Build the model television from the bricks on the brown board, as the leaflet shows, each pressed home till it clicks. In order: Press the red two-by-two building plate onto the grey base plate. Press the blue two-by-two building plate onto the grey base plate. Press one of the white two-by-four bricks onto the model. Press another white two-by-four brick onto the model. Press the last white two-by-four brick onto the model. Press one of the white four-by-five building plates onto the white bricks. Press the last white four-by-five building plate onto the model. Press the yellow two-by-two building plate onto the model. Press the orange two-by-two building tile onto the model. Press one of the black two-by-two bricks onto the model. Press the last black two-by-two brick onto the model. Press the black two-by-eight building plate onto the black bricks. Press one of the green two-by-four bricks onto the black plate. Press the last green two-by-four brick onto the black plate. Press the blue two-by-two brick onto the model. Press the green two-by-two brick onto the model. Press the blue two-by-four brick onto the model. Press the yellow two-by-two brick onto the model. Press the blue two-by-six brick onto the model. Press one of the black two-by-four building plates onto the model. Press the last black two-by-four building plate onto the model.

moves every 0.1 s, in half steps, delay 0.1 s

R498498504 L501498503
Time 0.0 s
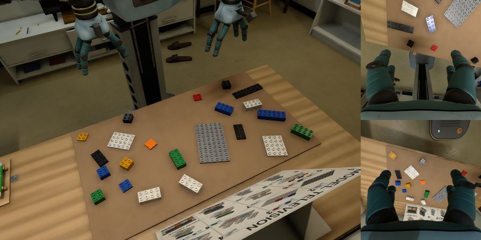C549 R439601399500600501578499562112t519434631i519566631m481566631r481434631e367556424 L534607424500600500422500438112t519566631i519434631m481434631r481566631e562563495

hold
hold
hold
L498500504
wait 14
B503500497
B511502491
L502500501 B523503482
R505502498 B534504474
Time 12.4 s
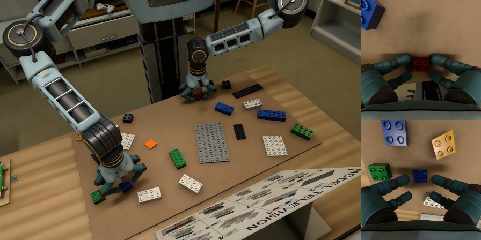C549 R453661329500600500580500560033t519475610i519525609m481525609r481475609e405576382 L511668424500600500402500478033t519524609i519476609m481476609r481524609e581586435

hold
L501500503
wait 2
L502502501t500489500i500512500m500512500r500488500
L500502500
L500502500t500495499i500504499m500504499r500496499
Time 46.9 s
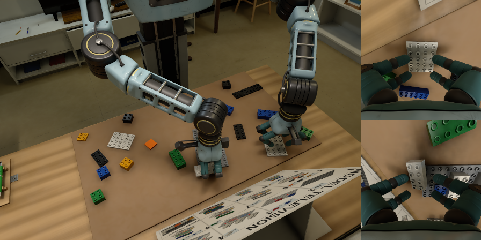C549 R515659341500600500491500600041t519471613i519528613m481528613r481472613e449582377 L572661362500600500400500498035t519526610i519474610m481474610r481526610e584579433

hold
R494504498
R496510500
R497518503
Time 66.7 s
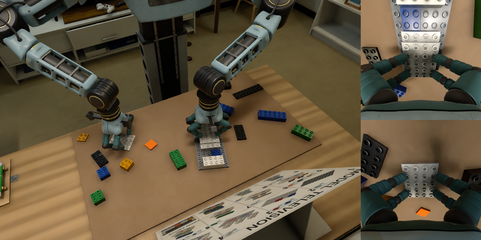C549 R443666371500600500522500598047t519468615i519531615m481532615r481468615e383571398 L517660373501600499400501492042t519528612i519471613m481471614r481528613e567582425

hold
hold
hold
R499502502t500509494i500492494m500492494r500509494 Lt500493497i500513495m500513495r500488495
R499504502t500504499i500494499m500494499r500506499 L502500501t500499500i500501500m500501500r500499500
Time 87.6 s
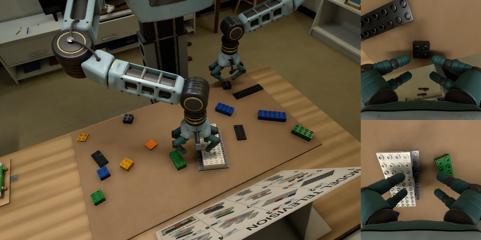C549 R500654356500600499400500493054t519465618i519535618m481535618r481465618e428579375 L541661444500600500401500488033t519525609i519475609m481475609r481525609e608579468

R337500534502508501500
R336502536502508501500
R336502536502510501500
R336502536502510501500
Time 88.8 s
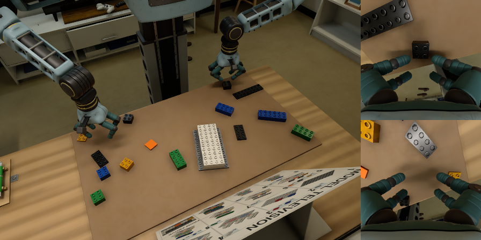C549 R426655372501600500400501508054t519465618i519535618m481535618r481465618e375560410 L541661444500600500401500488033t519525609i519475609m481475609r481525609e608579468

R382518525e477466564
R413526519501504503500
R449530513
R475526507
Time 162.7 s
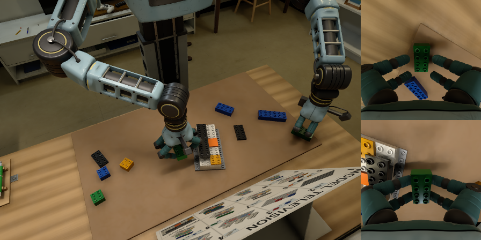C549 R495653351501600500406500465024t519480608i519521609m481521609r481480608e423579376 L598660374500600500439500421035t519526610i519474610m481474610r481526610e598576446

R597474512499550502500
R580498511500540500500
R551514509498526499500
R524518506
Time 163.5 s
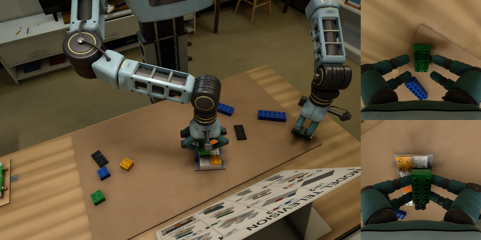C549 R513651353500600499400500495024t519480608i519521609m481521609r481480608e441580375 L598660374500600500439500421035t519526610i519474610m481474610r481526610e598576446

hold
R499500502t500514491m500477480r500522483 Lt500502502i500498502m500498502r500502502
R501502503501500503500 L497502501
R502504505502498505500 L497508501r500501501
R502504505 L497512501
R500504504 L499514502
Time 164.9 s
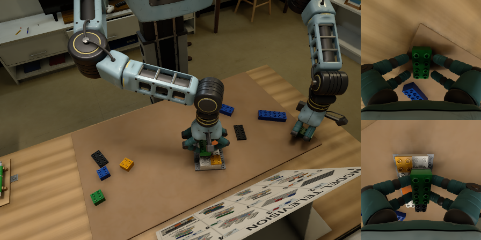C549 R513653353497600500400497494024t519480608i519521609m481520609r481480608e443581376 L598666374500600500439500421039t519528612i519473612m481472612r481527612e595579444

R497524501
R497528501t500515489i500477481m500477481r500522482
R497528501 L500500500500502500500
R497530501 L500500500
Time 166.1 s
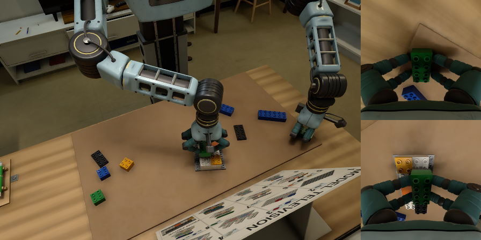C549 R513654353498600499400498494024t519481607i519521608m481521608r481480607e443581376 L598668374500600500438500422039t519528612i519473612m481472612r481527612e594580444

hold
Rt500513492i500479485m500480486r500519487 Lt500498498i500502498m500502498r500498498
R500502500t500506497i500490495m500491495r500509495 L498498499t500491497i500509497m500509497r500490497
Rt500499500i500501500m500501500r500499500 L498500499t500490497
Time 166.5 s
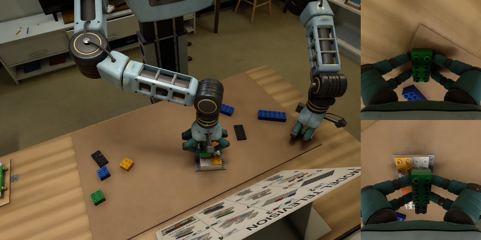C549 R513654353498600499400498494025t519481607i519522608m481521608r481480607e443581376 L598667374500600500438500422034t519525610i519475611m481475611r481525610e594580444

R498500499t500497500i500502500m500502500r500498500 L498502499t500491499i500509499m500509499r500491499
R498494499t500496501i500503501m500503501r500497501 Lt500496496i500508494m500508494r500493494
R498482499t500495502i500503502m500503502r500496502 L497500501t500491492i500517487m500517487r500484488
R497460501t500495503i500503503m500504503r500495503 L497492501t500487487i500522480m500522480r500479481
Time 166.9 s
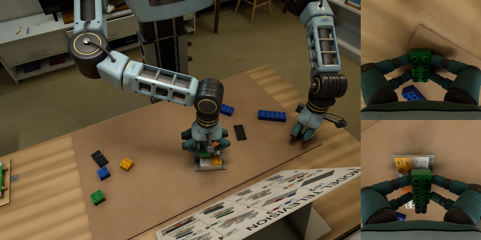C549 R513654353498600499400497494031t519477608i519524609m481524609r481477608e443581376 L598668374500600500438500422027t519521609i519478610m481478610r481521610e594580444

R493438501500502500500t500497503i500502502m500502502 L492478503500502500500t500487489i500521482m500521482
R470418498500512500500r500498502 L473464501500506500500
R443414495500522500500 L447454501500514500500t500487491i500520484
R403440486501538498500 L414452498500524500500
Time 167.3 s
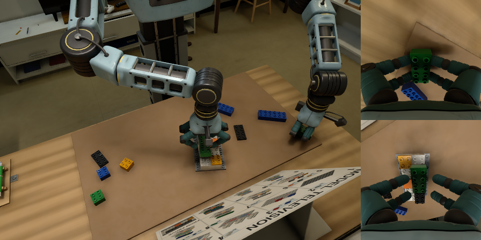C549 R510642352498600499400498499037t519473611i519527611m481526611r481473611e437576374 L595663374500600500435500424025t519520607i519479608m481479609r481520608e596578445

R373480482501548498500 L382452495500534500500
R355514478501556498500 L359456493500540500500
R348536480500560500500 L346458492500544500500
R346544479500562500500 L340460492500544500500
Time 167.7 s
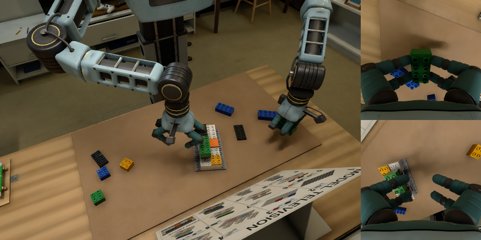C549 R492641349499600499403499524037t519473611i519527611m481527611r481473611e423575375 L577657373500600500423500436025t519520607i519479608m481479609r481520608e596575443

R348546480500560500500 L340460492500546500500
R348546480500560500500 L340462492502546501500
R349548480500560500500 L339462493501546503500
R352548479500558500500 L339462493501546503500
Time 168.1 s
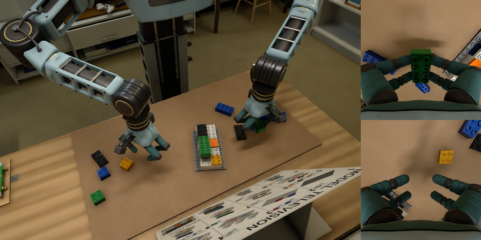C549 R464649346500600500419500559037t519473611i519527611m481527611r481473611e400574384 L548650372501600500408501461025t519520607i519479608m481479609r481520608e587573434

R360546481500556500500 L342462492499546502500
R378542484500548500500 L348470493500544500500
R403538488500540500500 L359484493500540500500
R433532493500526500500 L388510497499532502500
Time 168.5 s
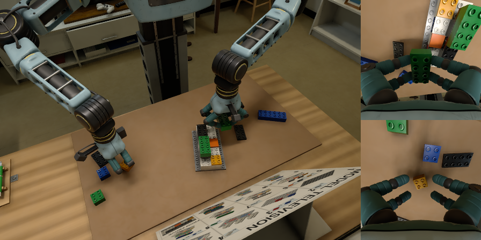C549 R443657343500600500439500579037t519473611i519527611m481527611r481473611e390573391 L522645371501600500401501485025t519520607i519479608m481479609r481520608e573573425

R460526496499516502500 L422532499499522502500
R482518501 L458538501
L482532501
L495520502
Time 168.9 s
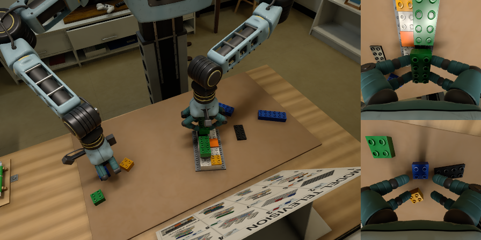C549 R438660342500600500445500583037t519473611i519527611m481527611r481473611e389573393 L513650370501600501400501494025t519520607i519479608m481479609r481520608e566575423

R501500503500500500500
hold
hold
hold
hold
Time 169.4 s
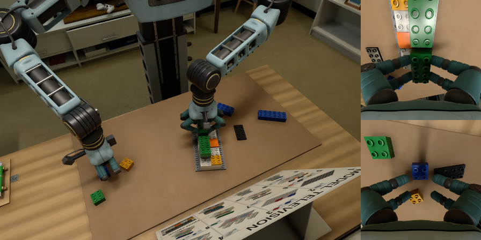C549 R438661342500600500445500583037t519473611i519527611m481527611r481473611e389573393 L512652370500600500400500494025t519520607i519479608m481479609r481520608e564576423

L503498503
R503496503 L505498504
hold
hold
hold
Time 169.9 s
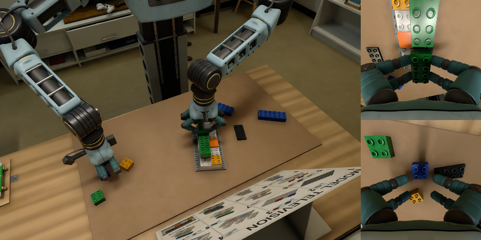C549 R438661343500600500445500583037t519473611i519527611m481527611r481473611e389573393 L512651370500600500400500494025t519520607i519479608m481479609r481520608e565576423

hold
R501500503t500501499i500498499m500497499r500503499 L500500500500502500500
R501504503t500507496i500490495m500490495r500510495 L500500496501502498500
R501508503t500502499i500496499m500496499r500504499 L499502493502502496500
R502512501t500508495i500489493m500489493r500511493 L499502493t500488492r500480482
R500514500t500498501i500504501m500504501r500496501 L500504496
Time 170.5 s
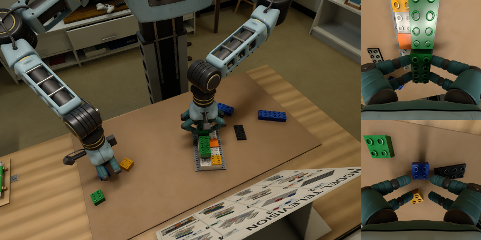C549 R438661343500600500445500583028t519477609i519521609m481521608r481479609e390574392 L512652369501600501400501495025t519520607i519479608m481479609r481520608e563576422

R500514500i500504501 L500504500
R499512502 L501506503
R501510503 L501506503
R502510501t500499500 L501508503
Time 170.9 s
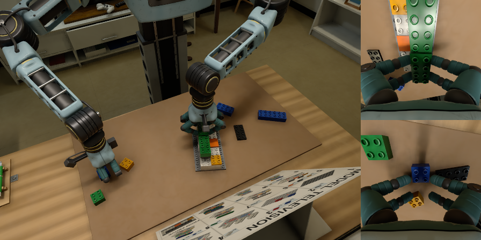C549 R438664342500600500445500583031t519476610i519524609m481524609r481476609e390575392 L512653369502600501400502495025t519520607i519479608m481479609r481520608e562577422

L501510503
L501512503
L501516503
L501520503
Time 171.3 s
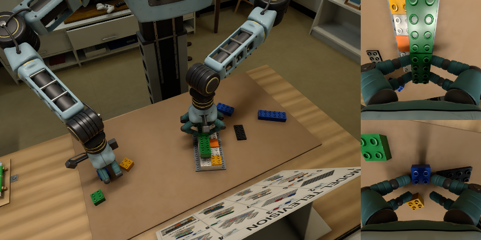C549 R438665342500600500445500583033t519475610i519524609m481524609r481476609e391575392 L512653369502600501400502495025t519520607i519479608m481479608r481520607e562577422

L501522503
L501524503
L501524503t500487490i500520484r500480485
L501528503
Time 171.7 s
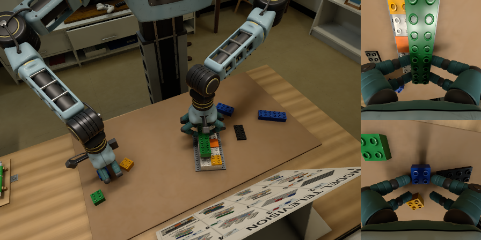C549 R438665342500600500445500583033t519475610i519524609m481524609r481476609e391575392 L512654369502600500400502495025t519520607i519480608m481479607r481520607e561577422

R500500500 L501532503
L501536503
L503538503
R501502498 L501502498500500500500
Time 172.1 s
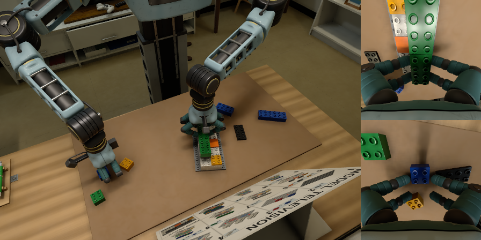C549 R438665343500600500445500583033t519475610i519524609m481524609r481476609e391575392 L512655369501600500400501495025t519520607i519479606m481479606r481520606e561578422

L502500501503500499500
hold
hold
hold
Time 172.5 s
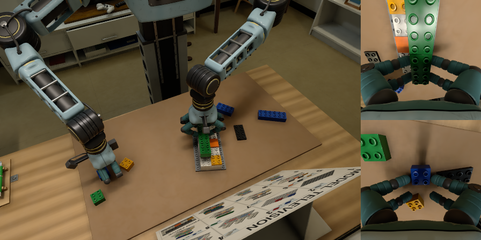C549 R438666342500600500445500583033t519475610i519524609m481524609r481476609e391575392 L512654369501600501400501495025t519520607i519479606m481479606r481520606e561578422

hold
Rt500502500i500498500m500498500r500502500 L500502504t500488491i500518487m500519487r500482487
R499500502500498500500t500511500i500488500m500488500r500512500 Lt500494497i500509495m500509495r500491495
L500500504t500501500i500499500m500499500r500501500
Rt500502499i500498499m500498499r500502499 Lt500502500i500498500m500498500r500502500
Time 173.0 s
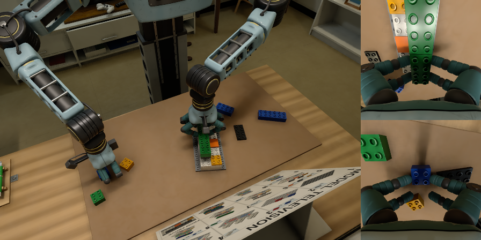C549 R438665342500600500444500583023t519480610i519520610m481519609r481481610e391575392 L512654369501600501400501495026t519520607i519479607m481479607r481520607e561577422

Rt500500497i500497496m500500497r500501497 L501494503t500503501i500498501m500498501r500503501
Rt500505497i500493496m500497497r500504497 L501484503
Rt500506498i500492497m500494497r500506497 L502464505t500502501i500499501m500499501r500501501
R501498503i500492497m500494498r500506498 L506448511500494500500i500499501m500499501
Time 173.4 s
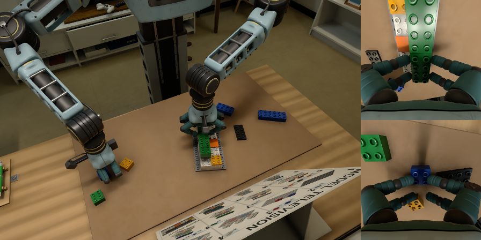C549 R438665342500600500444500583020t519482608i519518609m481515607r481485607e391575392 L512653369502600501400502495031t519523608i519476608m481476608r481523607e562577422

R501492503t500506497i500491495m500495498r500504498 L520440535500476500500t500501501i500500501m500500501r500500501
R503480503t500507497i500490495 L536446562500454500500i500499502m500499502r500502502
R512460503500496500500t500507496i500489494m500497499r500502499 L553470588499434502500t500502502i500499502m500499502
R527444507500490500500 L565496607499418502500i500498501m500498501r500502502
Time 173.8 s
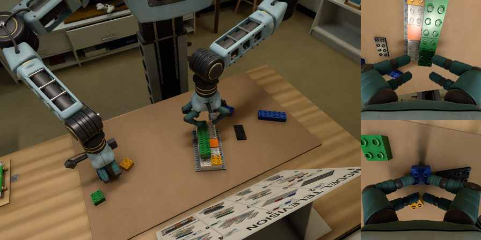C549 R438664342500600500444500583020t519482609i519518610m481510605r481490605e390575392 L516644374501600501402502480033t519525609i519475609m481475609r481524609e569573423

R558436512500478500500t500508495i500487492m500498499r500502499 L570516615499412502500i500499501m500499501
R588438519500466500500 L571530618500410500500r500501501
R615446522500456500500i500486491m500498499r500503498 L566542614500412500500i500499501m500499501r500501501
R631454524500448500500 L559552604502420501500
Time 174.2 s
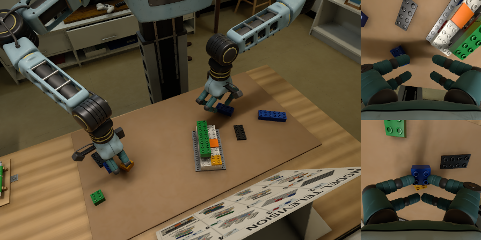C549 R448654344500600500434500575020t519482609i519518610m481508604r481492605e391573391 L527647392500600499422500437036t519526611i519474610m481474610r481526610e586573433

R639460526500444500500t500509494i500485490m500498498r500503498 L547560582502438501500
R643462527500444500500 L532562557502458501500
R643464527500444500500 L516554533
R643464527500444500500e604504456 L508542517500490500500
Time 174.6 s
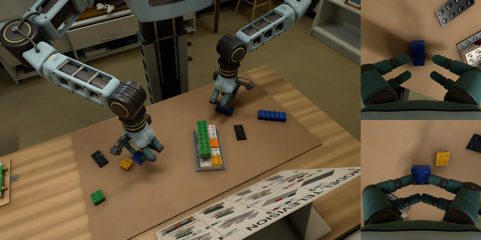C549 R473647347500600500412499548020t519482609i519518610m481507603r481494603e406577381 L535657404500600500449500414037t519526611i519474611m481474611r481526611e596579445

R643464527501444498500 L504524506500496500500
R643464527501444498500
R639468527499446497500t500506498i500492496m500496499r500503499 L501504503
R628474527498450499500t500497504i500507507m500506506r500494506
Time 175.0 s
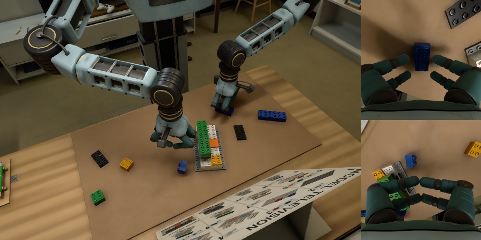C549 R494642350500600501402500522000t519490605i519505601m481507603r481494603e420577376 L535660405500600500450500413037t519526611i519474611m481474611r481526611e595580445

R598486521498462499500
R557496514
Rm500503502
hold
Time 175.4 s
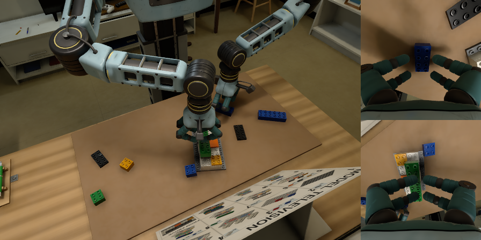C549 R509640353499600500400499502008t519487609i519512608m481512609r481488609e435577374 L535660405500600500450500413037t519526611i519474611m481474611r481526611e595580445

hold
R499498502
R497500501500496500500t500492500i500509500m500509500r500491500 L499498502i500500499m500500499r500500499
R496500498500486500500t500488500i500512500m500512500r500487500 L499492502
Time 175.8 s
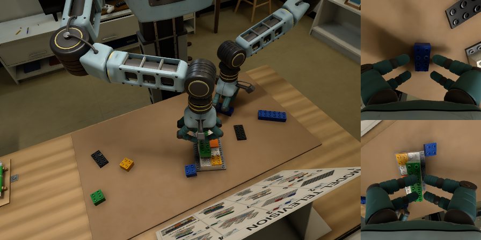C549 R509640353500600500400500501009t519487609i519513609m481513609r481488609e436577374 L535660405500600500450500413037t519526611i519474611m481474611r481526611e595580445

R492502494500472500500 L499490502
R488504488500452500500i500507500m500507500r500493500 L499496502
R484506482500434500500 L499504502
R477510477500414500500 L499506502
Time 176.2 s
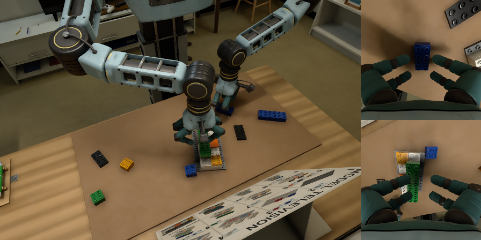C549 R508640352500600500401500483032t519475609i519524609m481524609r481476609e435576374 L535659405500600500450500413036t519526611i519474610m481474610r481526610e596580445

R474512474500400500500
R472516470500390500500
R472518470500386500500
R472522470500386500500
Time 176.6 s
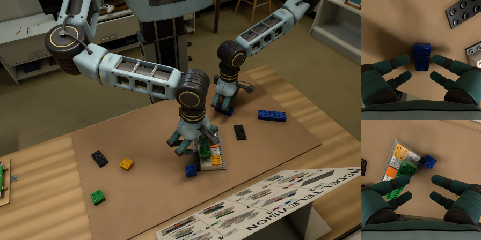C549 R504643346500600500431500428033t519475609i519525609m481525609r481475609e433575374 L535660405500600500450500413036t519526611i519474610m481474610r481526610e595580445

R472528470498386499500
R473538471499388497500
R474550474500398500500
R481562479500418500500
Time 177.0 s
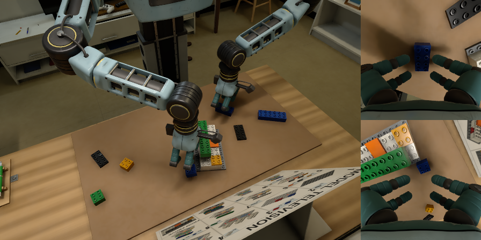C549 R499649341500600500486500401033t519475609i519525609m481525609r481475609e432576374 L535660405500600500450500413036t519526611i519474610m481474610r481526610e595580445

R487568485500442500500
R492560494
R494544498
R497524501
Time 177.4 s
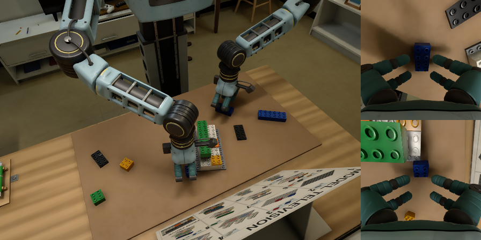C549 R497658339500600501511501401033t519475609i519525609m481525609r481475609e433579375 L535660405500600500450500413036t519526611i519474610m481474610r481526610e595580445

R499510502498498499500
hold
hold
hold
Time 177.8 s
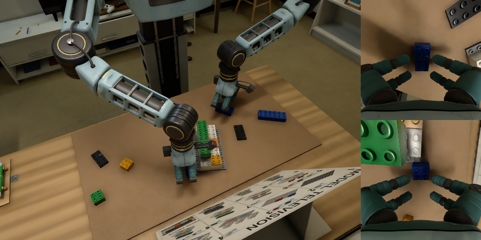C549 R497661339500600500512500401033t519475609i519525609m481525609r481475609e434580375 L535660405500600500450500413036t519526611i519474610m481474610r481526610e595580445

hold
hold
L499500502
R497498501
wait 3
R501494503500502500500
R501490503
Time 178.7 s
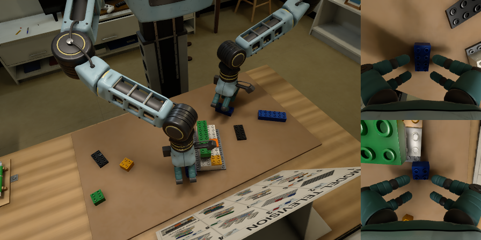C549 R497661339500600500512500401033t519475609i519525609m481525609r481475609e434580375 L535660405500600500450500413036t519526611i519474610m481474610r481526610e595580445

R501494503500502500500
R501502503
R499506502
hold
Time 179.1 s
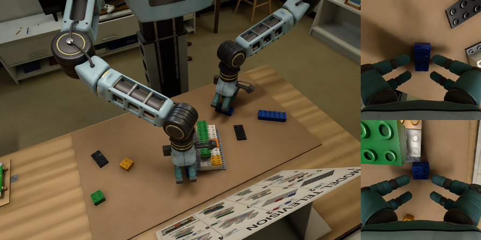C549 R497660339500600500511500401033t519475609i519525609m481525609r481475609e434580375 L535660405500600500450500413036t519526611i519474610m481474610r481526610e595580445

hold
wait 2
R501492503
R501488503
R501494503500502500500
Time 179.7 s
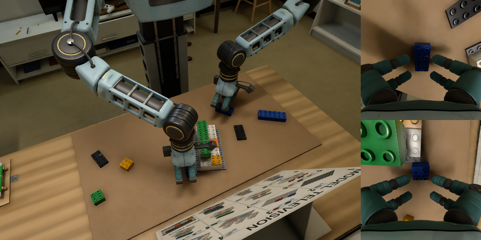C549 R497660339500600500511500401033t519475609i519525609m481525609r481475609e434580375 L535660405500600500450500413036t519526611i519474610m481474610r481526610e595580445

R499502502
R499506502
hold
hold
